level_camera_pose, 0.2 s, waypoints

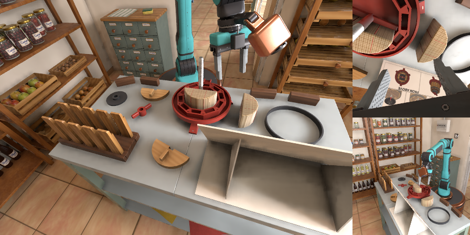R 142 316 467, 8 97 -24, 95 0 32, 72. Camera 508, -8 74 67, 99 10 0
R535579367508597476595500532072

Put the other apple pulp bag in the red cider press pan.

R547589366500597474600500499072
